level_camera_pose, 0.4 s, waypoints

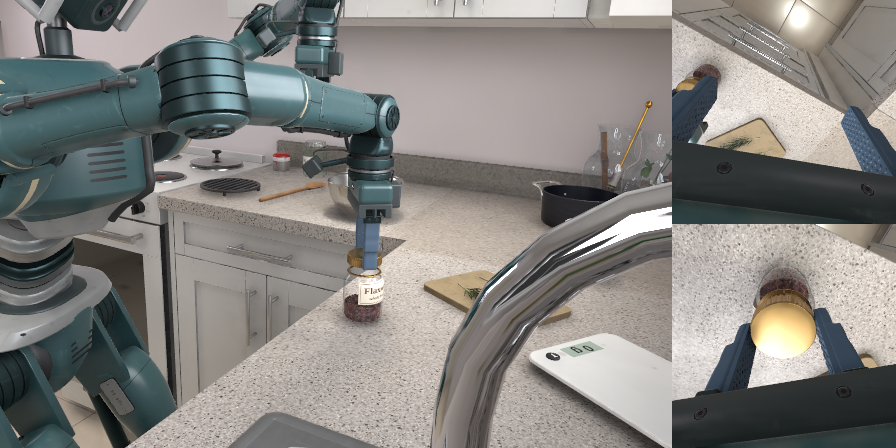R 56 280 801, 1 100 0, -13 0 99, 51. L -34 98 974, 0 100 0, 17 0 99, 110. Camera 384, 1 28 96, 100 -4 0
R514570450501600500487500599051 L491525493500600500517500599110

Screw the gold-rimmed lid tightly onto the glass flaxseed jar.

R514573450501600500487500599042 L492525494
